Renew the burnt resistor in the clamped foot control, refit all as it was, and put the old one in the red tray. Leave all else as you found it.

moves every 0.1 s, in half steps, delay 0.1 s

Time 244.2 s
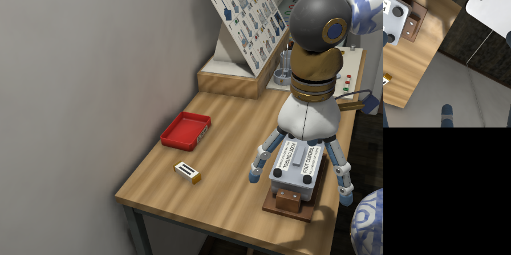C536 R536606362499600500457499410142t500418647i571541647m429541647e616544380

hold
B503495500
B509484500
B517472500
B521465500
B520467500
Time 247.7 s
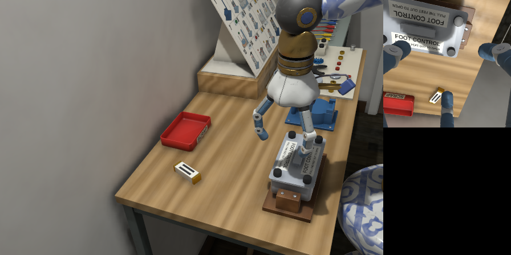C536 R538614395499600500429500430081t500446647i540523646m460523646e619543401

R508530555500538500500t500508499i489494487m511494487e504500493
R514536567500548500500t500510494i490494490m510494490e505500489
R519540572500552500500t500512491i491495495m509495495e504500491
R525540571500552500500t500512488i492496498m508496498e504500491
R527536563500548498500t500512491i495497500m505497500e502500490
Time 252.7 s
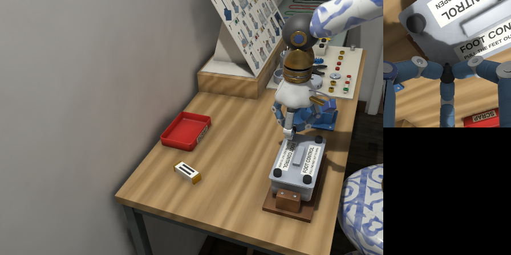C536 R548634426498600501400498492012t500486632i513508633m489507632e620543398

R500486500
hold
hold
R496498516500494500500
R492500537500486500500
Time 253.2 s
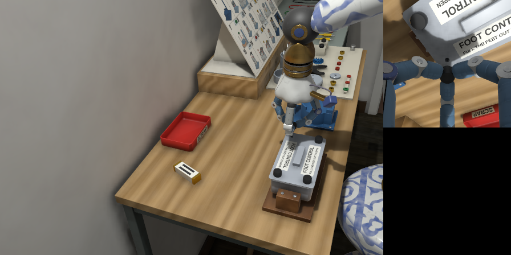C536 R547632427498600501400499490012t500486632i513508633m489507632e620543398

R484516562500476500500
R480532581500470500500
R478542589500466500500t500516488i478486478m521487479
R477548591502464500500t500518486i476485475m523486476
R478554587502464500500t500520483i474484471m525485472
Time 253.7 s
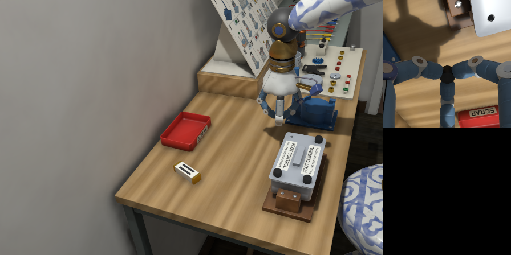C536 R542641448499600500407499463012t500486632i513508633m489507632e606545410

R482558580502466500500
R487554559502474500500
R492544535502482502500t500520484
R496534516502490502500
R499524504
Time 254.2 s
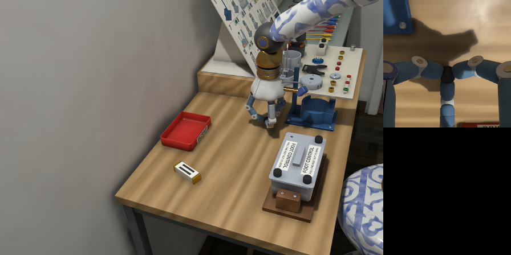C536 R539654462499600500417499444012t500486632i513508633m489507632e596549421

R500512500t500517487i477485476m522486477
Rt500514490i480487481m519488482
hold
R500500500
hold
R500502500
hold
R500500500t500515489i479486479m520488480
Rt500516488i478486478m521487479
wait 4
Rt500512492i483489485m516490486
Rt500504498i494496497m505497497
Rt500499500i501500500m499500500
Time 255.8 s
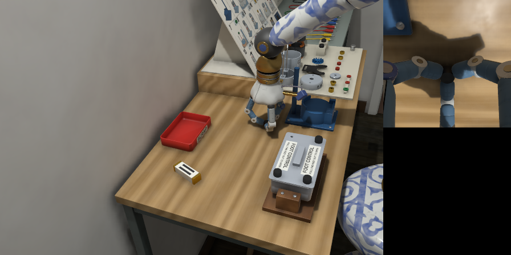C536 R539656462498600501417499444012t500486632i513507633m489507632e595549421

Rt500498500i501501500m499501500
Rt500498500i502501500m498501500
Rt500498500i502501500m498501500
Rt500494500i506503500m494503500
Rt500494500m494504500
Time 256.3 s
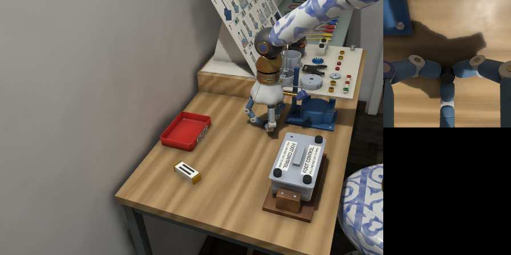C536 R539656462498600501417499444020t500482633i516509633m485509633e595549421

Rm495503500
hold
hold
hold
R500494500
R500478498
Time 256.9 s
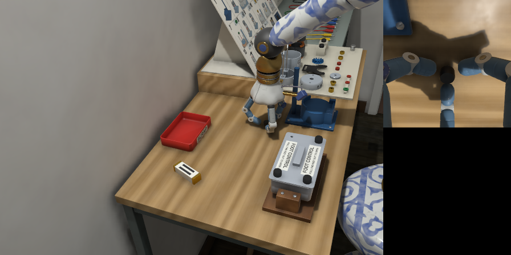C536 R539656462498600501417499444029t500477633i520511633m481512633e595549421

R503460495500502500500
R510450482500508500500
R520448466500516500500
R531452444500524500500
R539456427498528500500
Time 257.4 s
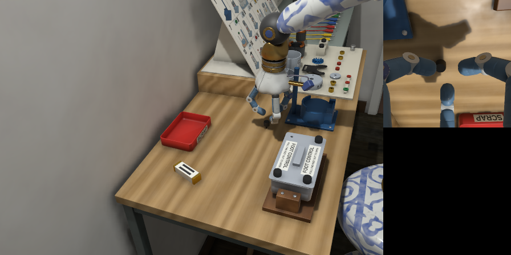C536 R543643454498600501411499454029t500477633i520511633m481512633e605545412

R543462419498528500500
R546468416498528498500
R547474412498528498500
R546478414498526500500
R545486418498524500500
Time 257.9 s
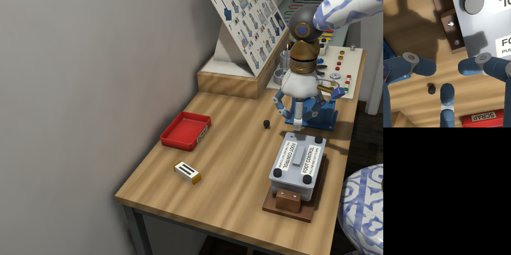C536 R555635431498600501402498478029t500477633i520511633m481512633e624544395

R540496425498524498500
R526508450498518498500
R514518473498510500500
R507524489
R501524496
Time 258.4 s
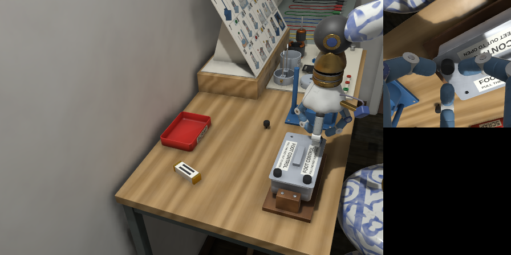C536 R562637419498600501400498492029t500477633i520511633m481512633e633545389

R498516500498500500500
hold
hold
Rt500501500i499500500
Rt500506500i495497500m504497500
hold
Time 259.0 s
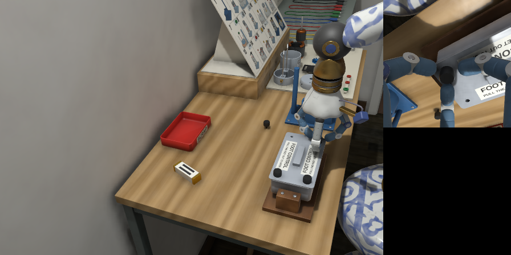C536 R562639419498600500400498492027t500479633i519511633m481511633e632545390

Ri495497500m504497500
Rt500504500i495497500m504497500
Ri495497500m504498500
Rt500504500i495497500m505498500
Rt500499500i500500499m505498500
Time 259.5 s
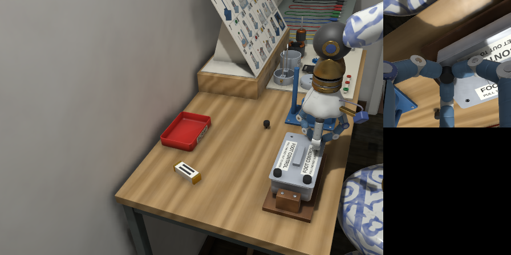C536 R562639419498600500400498492013t500485633i512507634m487507633e632545390

Rt500505496i493496494m507496495
Rt500513490i482490484m517490485
Rt500516488i478488481m519489481
R502498500
R500494500i479488482
R500490500t500516488i478487480m520488480
R500486500t500518486i476486476m522487477
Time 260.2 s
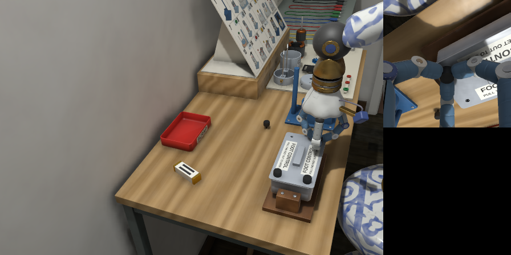C536 R562639419498600500400498492012t500486632i512507633m488507633e632545389

R502482500t500520484i474485473m525486474
R500484500t500517487i477487478m521488479
R500480500t500515489i479488481m519489482
R500476500
R500480500
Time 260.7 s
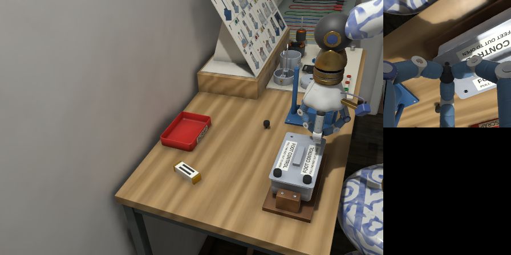C536 R562633419498600500400498492012t500486633i512507633m488507633e634546388

hold
hold
R497500503
R485500523500494500500
R471502545500488500500
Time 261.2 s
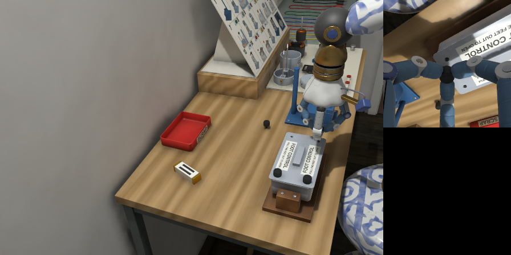C536 R560632421498600500401498490012t500486633i512507633m488507633e632545389

R459504564500484500500
R450506575502480500500t500516487i478487479m520487480
R447510580502478500500t500518486i476486476m522486477
R447512580502476500500t500520484i474485473m524485474
R447516580502476500500t500521483i473484471m525485472
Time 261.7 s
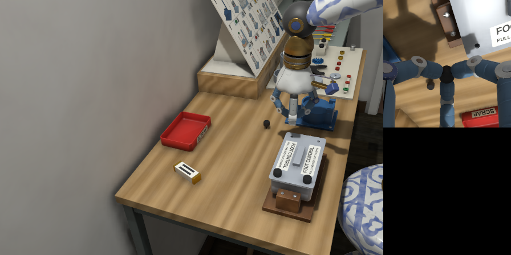C536 R548634441499600500404499471012t500486633i512507633m488507633e614543403

R447522580502478500500
R450530577502478500500
R452540575502478502500
R459552564502478502500
R466560552502478500500
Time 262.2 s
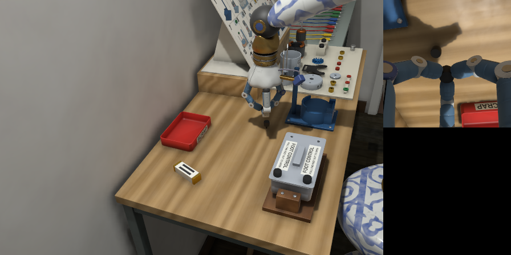C536 R535644462499600500413500452012t500486633i512506633m488507633e596549419

R479554530502484500500
R491542512502490502500
R498530502
R500522500t500518486i476486477m522486477
R500512500t500515489i479488482m519488482
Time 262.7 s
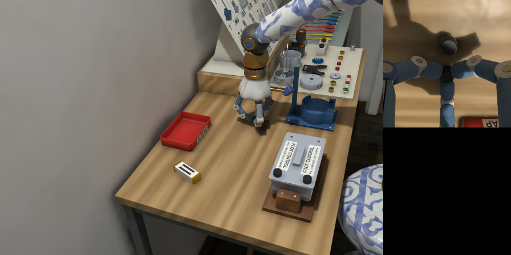C536 R532655466499600501417500444012t500486633i512506633m488507633e590552425

Rt500515488
Rt500516487i478487480m520487480
Rt500515488i480488481m519488481
Rt500512492i484490487m515490487
Rt500504497i494496496m506496496
Rt500499500i501500500m500501500
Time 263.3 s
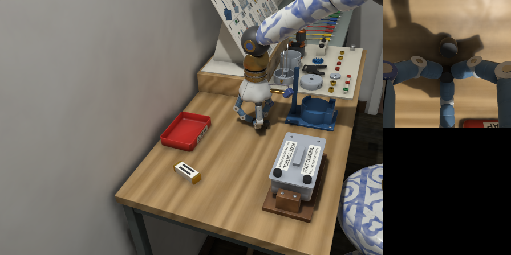C536 R532656466499600501417500444012t500485633i512507633m488506633e590552425

Rt500498500i501501500m499501500
Rt500498500i502501500m498501500
Rt500498500i502501500m498501500
Rt500495500i505503500m494503500
Rt500494500i506504500m494504500
hold
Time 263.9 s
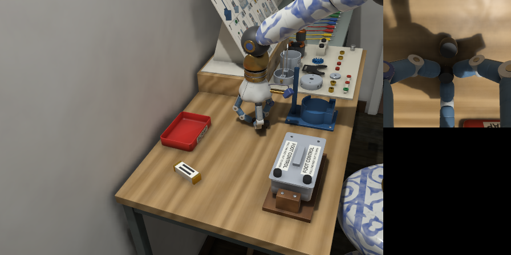C536 R532656466499600501417500444022t500480633i516509633m484509633e590552425

hold
hold
hold
R500496500
R500480500i500500499
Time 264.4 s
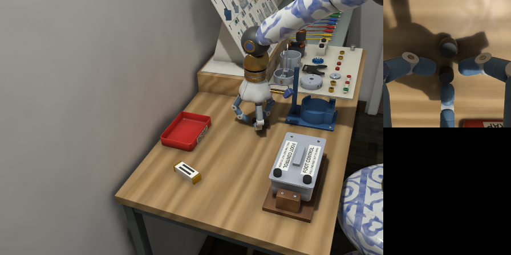C536 R532656466499600501417500444030t500477633i520512633m481512633e590552425

R501462496
R501456480500504500500
R501458459500510500500
R501458433500516500500
R503462415500520500500
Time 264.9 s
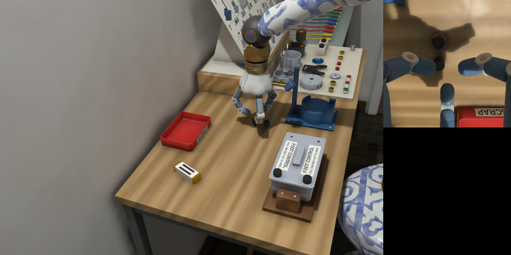C536 R532646459498600501414499449030t500477633i520512632m481512633e596548417

R503468406500520500500
R503474404498518500500
R502478402498520500500
R501480404498520500500
R501482404498518500500
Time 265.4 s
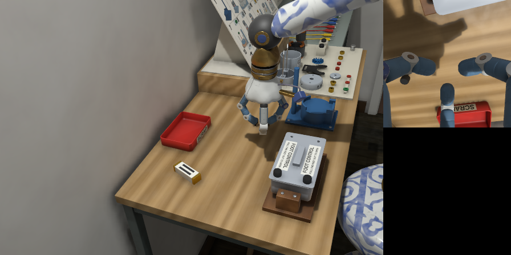C536 R532638433498600502406499466030t500477633i520512632m481512633e605545406

R502484402498518500500
R502486400498520500500
R504488400498520500500
R503494404498518500500
R501500414498516500500
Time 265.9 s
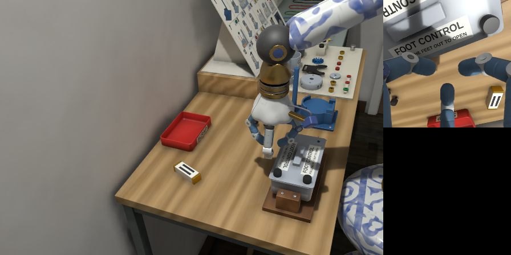C536 R533634405498600501401499484030t500477633i520512632m481512633e610544401

R502510439498512500500
R502518466498508502500
R499524485
R499524496
R500516500498500500500
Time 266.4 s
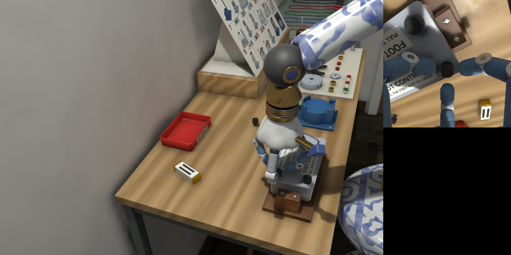C536 R533638393498600501400498492030t500477633i520512632m481512633e608544400

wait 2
Rm499500500
Rt500503500i498499500m502498500
Rt500505500i496498500m504497500
R500500502
Rt500504500i496497500m504498500
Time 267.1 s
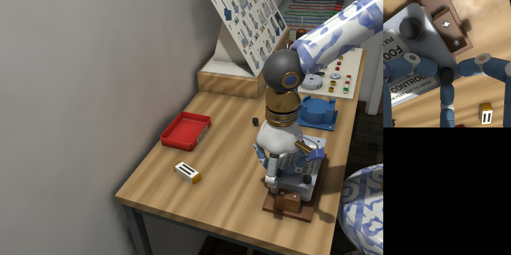C536 R533640394498600500400498492023t500481632i518510632m483510632e608544401

Rt500503500i501500500m504498500
Rt500503500i501500500m504498500
Rt500503500m504497500
Rt500499500m504497500
Rt500503498i493496496m505497496
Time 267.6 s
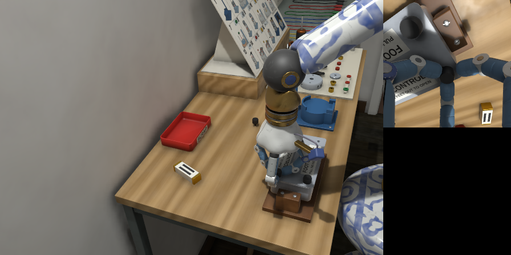C536 R533639394498600500400498492017t500484633i518510633m488507633e608544401

R500502500t500512491i482490487m515491486
Rt500519485i475486477m523487475
Rt500520484i477487478m525485473
Rt500517487i481489483m521487478
R500496500t500514490i484490487m518489483
R500494500t500516488i482489484m520487480
R500490500t500515489i483490486m519488482
R500484500t500517487i480488483m521486478
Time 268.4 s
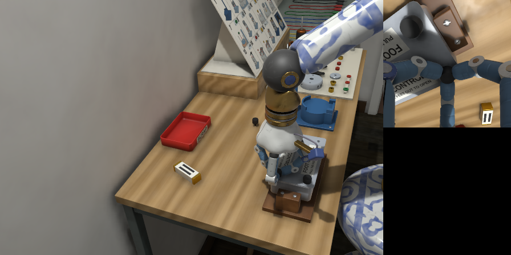C536 R533639394498600500400498492012t500486632i513508630m489507632e608544401

R500480500t500516487i481488483
R500482500t500514490i484490487m518488483
R500478500
R500476500
R500486500
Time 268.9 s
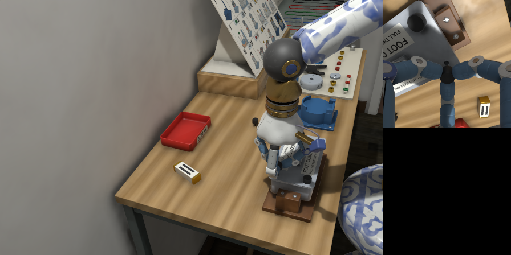C536 R533633394498600500400498492012t500486632i513508630m489507632e610544400

R500496500
hold
hold
R498496520500496498500
R494496546500492498500
R490504573500486500500
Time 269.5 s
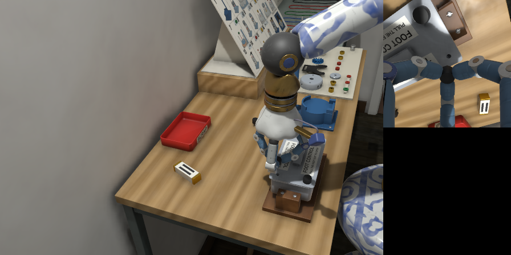C536 R532632399499600500401499489012t500486632i513508630m489507632e610544401

R487512591500482500500
R485516601500482500500t500515489i483489486m519487481
R485520601502482500500t500517487i481488483m521486478
R485524601502480500500t500519485i479487480m523484475
R485524601502480500500t500520484i478486478m524484473
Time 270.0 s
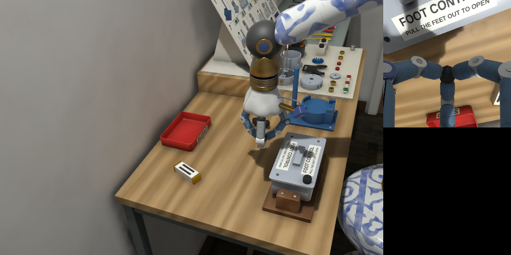C536 R528637425499600500404499472012t500486632i513508630m489507632e602545407

R485526603502480500500
R485526601502480500500
R486528599502482500500
R486530599502482500500
R486534597502480500500e467526556
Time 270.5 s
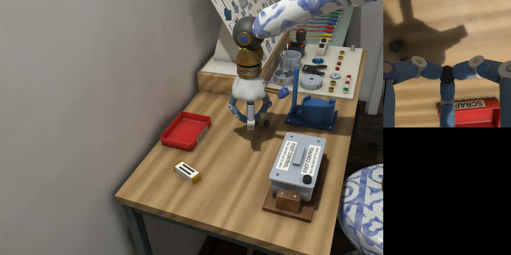C536 R525645454500600500411500455012t500486632i513508630m489507632e591550419

R486536591502482502500
R491534568502486502500
R493532539502490500500
R496528518
R499522506t500517486i481488483m521485478
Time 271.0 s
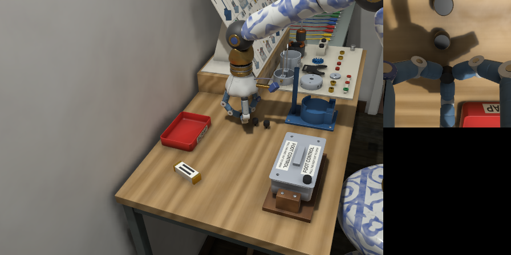C536 R523654470500600500417500444012t500486632i513508630m489507632e585556430

R500512500t500514489i485490487m517486482
hold
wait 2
Rt500507495i492494494m509492492
Rt500500501i499500500m501500500
Rt500499500i501500500m499500500
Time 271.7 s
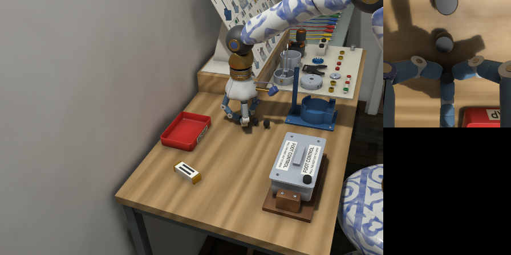C536 R523656470499600501417500444012t500485632i513507631m489506632e584557430

Rt500498500i502501500m498501500
Rt500498499i502501500m498501500
Rt500497500i502502500m498501500
Rt500494500i505503501m493504500
hold
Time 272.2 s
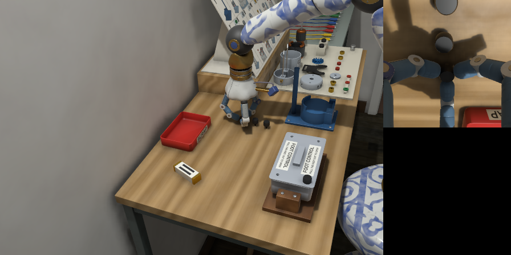C536 R523656470499600501417500444019t500482632i516509631m486508633e584557430

hold
Ri501501501
R500490500
R500470500
R505458487500502500500
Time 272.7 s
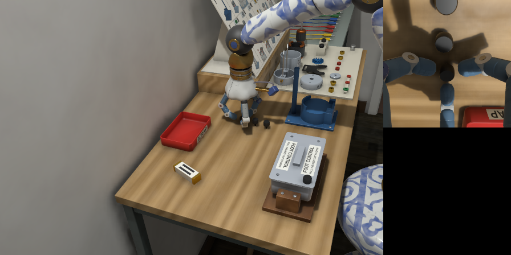C536 R523654470499600501417500444029t500477632i519511632m481511632e585556429

R510456463500508500500
R518460440500512500500
R524464421500516500500
R529470408498516500500
R529474406498516500500
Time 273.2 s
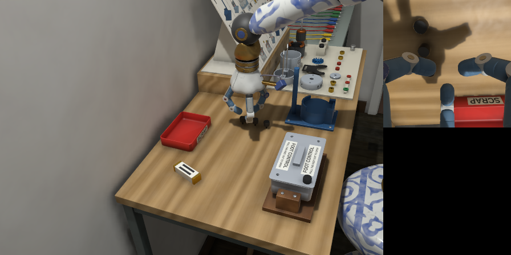C536 R527643455499600501412499453029t500477632i519512632m480511632e595548417

R530476404498518500500
R530478402498518500500
R530482404498516500500
R528484404498516500500
R528484404498516498500
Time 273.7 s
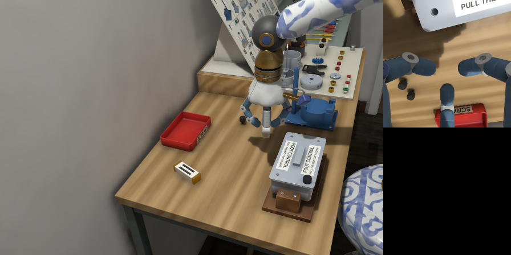C536 R535637428498600501405498468029t500477632i519512632m480511632e609544404

R530486404498516498500
R530488402498518500500
R528490402498518500500
R527494406498516500500
R527498408496514499500
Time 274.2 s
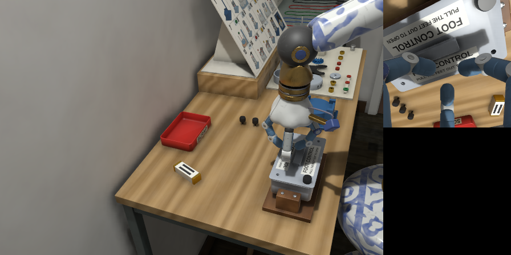C536 R543634401498600501401498484029t500477632i519512632m480511632e621544396

R523504425496512499500
R515514452498510500500
R506520475
R502526490
R500520498
